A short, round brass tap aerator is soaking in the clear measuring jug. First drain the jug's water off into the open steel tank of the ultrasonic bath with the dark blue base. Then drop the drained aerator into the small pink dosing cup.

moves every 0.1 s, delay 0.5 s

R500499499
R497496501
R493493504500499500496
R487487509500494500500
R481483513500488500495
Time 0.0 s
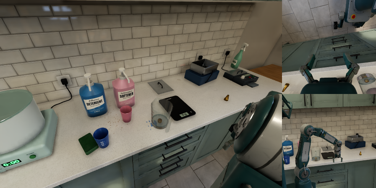C537 R600628326501600500403501475070

R479481514501482499500
R479481514501476499494
R480482514501472500500
R480484513500469500494
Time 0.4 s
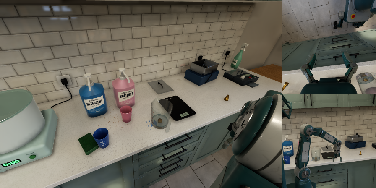C537 R598626328501600500404501473066

R480485513500469500500
R480485514501469500495
R480486514501469500500
R479486514501468500496
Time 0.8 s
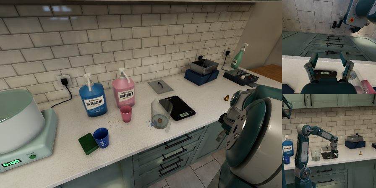C537 R589619334502600501416502446056

R479487514501468500500
R479488514501469500500
R479488515502469501500
R478489515501468501500
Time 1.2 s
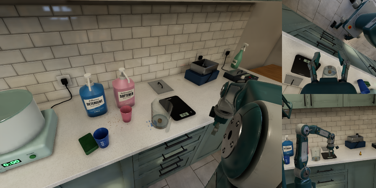C537 R580612340502600502450503414046

R478491514501468501500
R478492515501469501497
R478492515501469501497
R478493515501469501500
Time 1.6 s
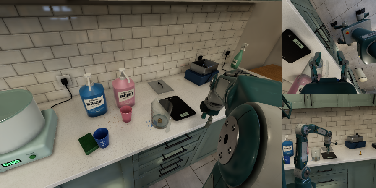C536 R571607346501600504497504400042

R475494517501470501500
R471495519501473501500
R468496522501481501500
R466497524501490501500
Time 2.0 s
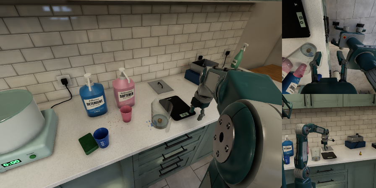C536 R562603352498600505543505410039

R470498520500496500500
R479499513500499500500
R489499507
hold
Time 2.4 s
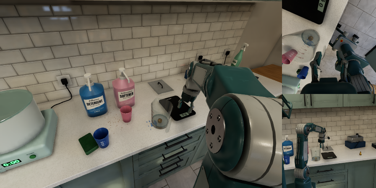C536 R550601360495600504576506436039

hold
hold
hold
R501498499
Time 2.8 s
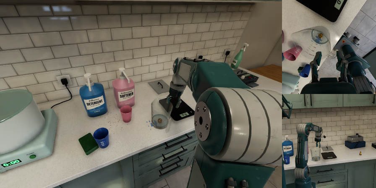C536 R539601368495600504580506441039

R501497498
R501497498
hold
R501498499
hold
R501499499
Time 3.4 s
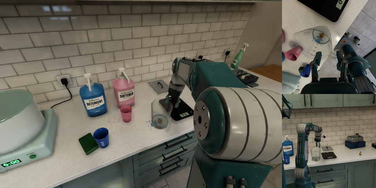C536 R538601368495600504580507441039

R501505498
R501513497500501500500
R501522497500503500500
R502527497501504500500
R501526498501503500500
R501521498
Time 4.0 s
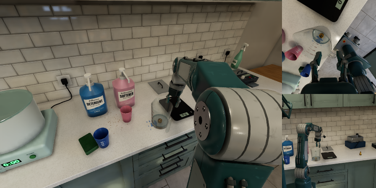C536 R539601368495600504580507441039

R500516499
R500512499
R500506499
hold
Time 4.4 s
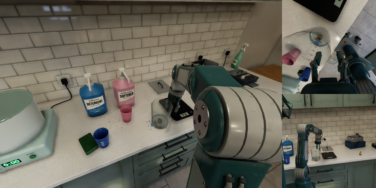C536 R539610367495600504578507438039

R501498499
R501498499500500500461
hold
hold
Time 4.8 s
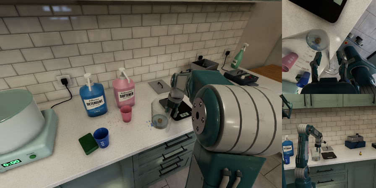C536 R539618367495600505577507437039

hold
hold
hold
hold
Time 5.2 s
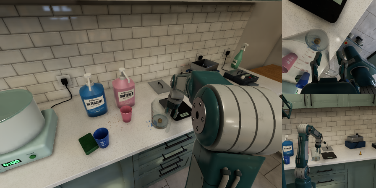C536 R539619367495600505577507437036

hold
R500493499
R500487499500501500500
R500481499500504501500
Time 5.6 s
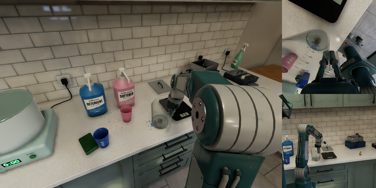C536 R539618367495600505577507437002

R501477500501509501500
R501476500501515500500
R500479499500520500500
R499482499500523501500
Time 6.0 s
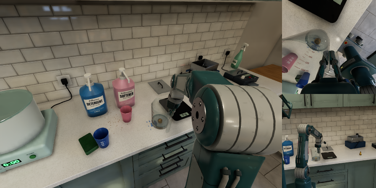C536 R539618367495600504577507437002

R499483500500525501500
R499483500501525500500
R499483500501525500500
R498483499501525501500
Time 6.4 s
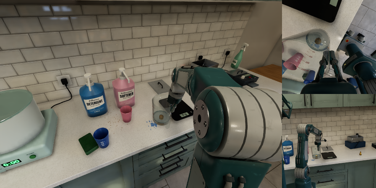C536 R539610367496600505568507427002

R498483500500525501500
R498483500500525501500
R498483500501525500500
R498483499501526500500
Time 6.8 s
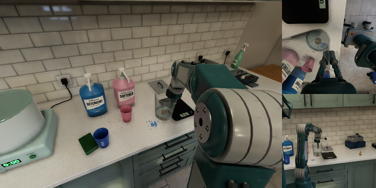C536 R539603368498600506537507407002

R497484500501525500500
R497484500500524500500
R497483500500524500500
R497483500501521500500
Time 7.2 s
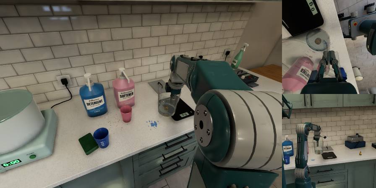C536 R538597368500600506500506400002

R497484500501516500500
R497485500501510500500
R497487500501505500500
R498491499
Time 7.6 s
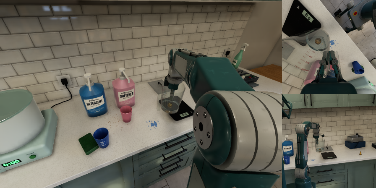C536 R536591368503600506463507407002

R500495499
hold
hold
B500499500
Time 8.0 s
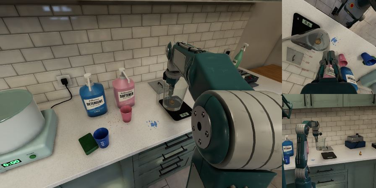C536 R535585368504600506441507420002

B501494501
B502487501
B504480502
B505474503
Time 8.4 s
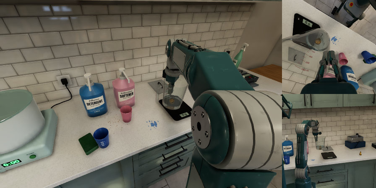C536 R534583369504600506440507421002

B506468504
B507462504
B508456505
B509451505
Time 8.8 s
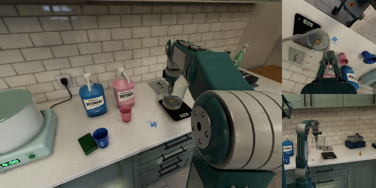C537 R535583370504600506439507421002

B509447506
B510443506
B511439507
B512436507
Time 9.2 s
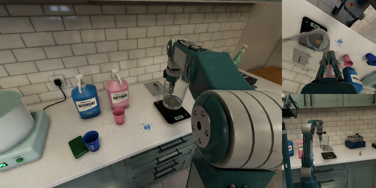C536 R537582372504600506439507421002

B512433507
B513430508
B513429508
B513428508
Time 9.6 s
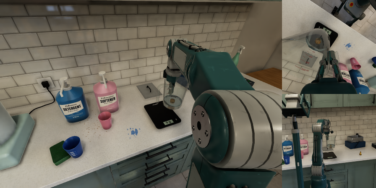C536 R539578371504600506440507421002

B513429508
B514429508
B513430508
B513431507
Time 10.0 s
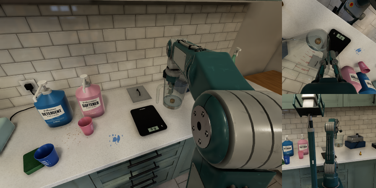C536 R539583370504600506440507420002

B512434507
B512437507
B511440507
B510444506
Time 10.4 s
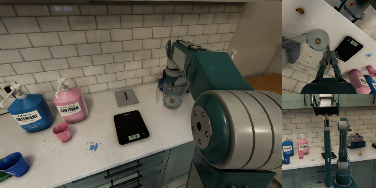C536 R537583371504600506439507421002

B509448506
B508453505
B508458504
B507463504
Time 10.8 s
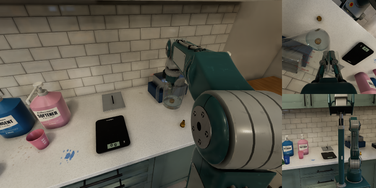C536 R538582369504600506440507421002

B506469504
B504476503
B503483502
B502489501
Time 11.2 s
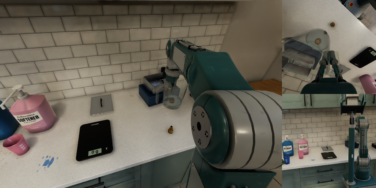C536 R536583369504600506439507421002

hold
hold
hold
R497494503
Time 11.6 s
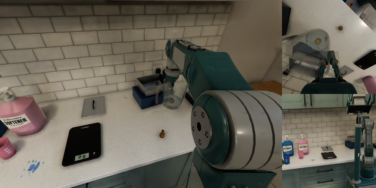C536 R536582370503600506440507420002

R494491509500500501500
R489487515499501503500
R486484519499504506500
R485482521499507508500
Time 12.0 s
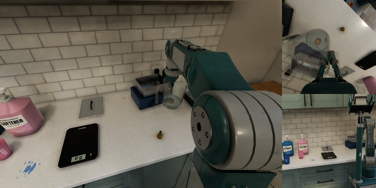C536 R534583366504600506439507421002

R485483520498510511500
R485484520498511512500
R486485520499512513500
R486486520500512513500
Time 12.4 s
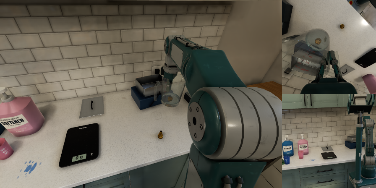C536 R532580370502600504439504421002

R486487520500512513500
R485487520500513514500
R485488520501513514500
R485489520502512513500
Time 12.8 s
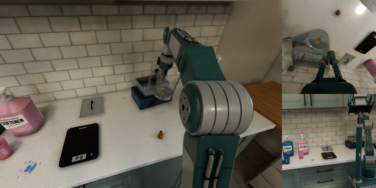C536 R525574380487599502429492430002

R485490520502512513500
R485491521503512513500
R485491521504512513500
R485492522504513513500
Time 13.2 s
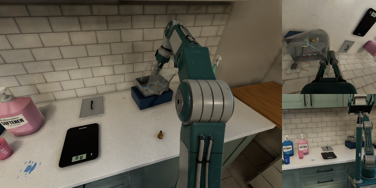C536 R519569389467594505421475444002

R485493522504512513500
R483495524505510513500
R482497525506507512500
R482498525505503510500
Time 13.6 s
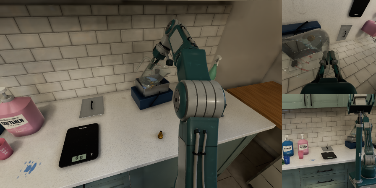C536 R512565398450586514419460458002

R482499524504500507500
R486500520502499504500
R490499513
R496498506501500501500
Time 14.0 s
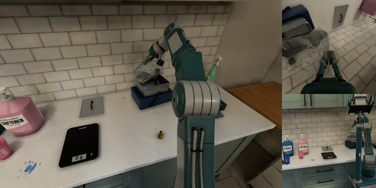C536 R505563409438574528422446469002

hold
R501497498501500501500
hold
hold
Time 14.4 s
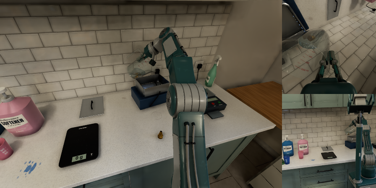C536 R497564419432565532427439468002

hold
hold
hold
hold
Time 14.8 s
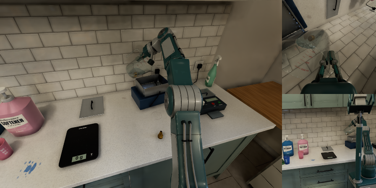C536 R496564421431564533428439468002

R501498499
hold
hold
hold
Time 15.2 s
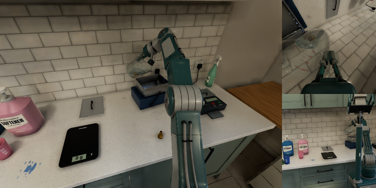C536 R496564421431564533428439468002

hold
hold
hold
hold
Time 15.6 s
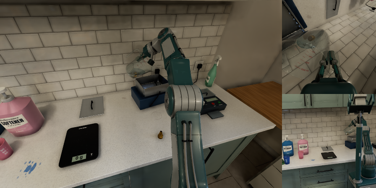C536 R496564421431564533428439468002

hold
hold
hold
hold
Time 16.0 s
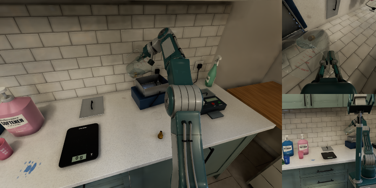C536 R496564421431564533428439468002

hold
hold
hold
hold
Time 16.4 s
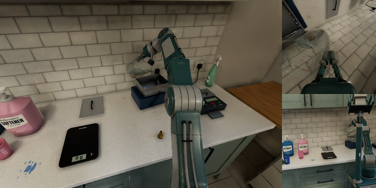C536 R496564421431564533428439468002

hold
hold
hold
hold
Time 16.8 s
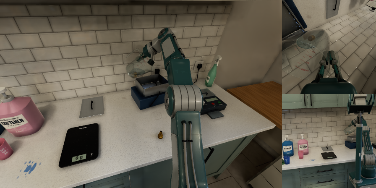C536 R496564421431564533428439468002

hold
hold
hold
hold
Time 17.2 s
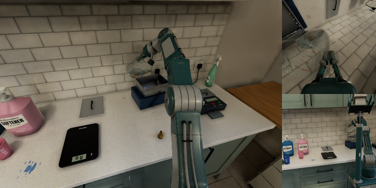C536 R496564421431564533428439468002

hold
hold
hold
hold
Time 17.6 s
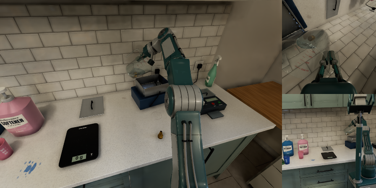C536 R496564421431564533428439468002

hold
hold
hold
hold
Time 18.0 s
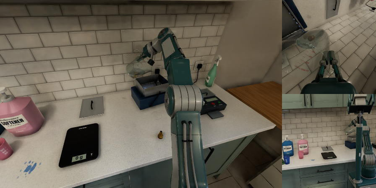C536 R496564421431564533428439468002

hold
hold
R500498502502500503500
R501499506503500506500
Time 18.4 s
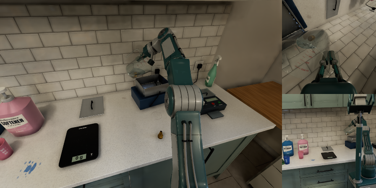C536 R496564421431564533428439468002

R502501510504500509500
R503502512505500511500
R505504511505500511500
R505503507504500510500
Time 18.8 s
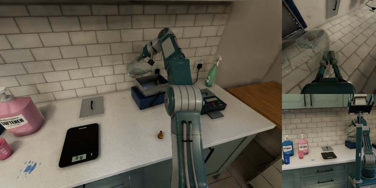C536 R496564421431564533428439468002

R505502502504500509500
R506502499504500508500
R507502497504500508500
R507503496503500508500
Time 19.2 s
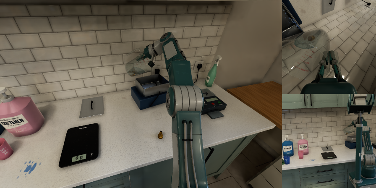C536 R496565425423554536436432464002

R508503496503500507500
R508504496503500507500
R508505496504500508500
R508504495504500508500
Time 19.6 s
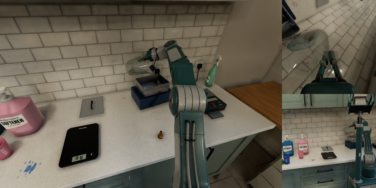C536 R498567427417541538446426460002

R508503495503500508500
R508502496503500507500
R508500496504500507500
R508497496504500508500
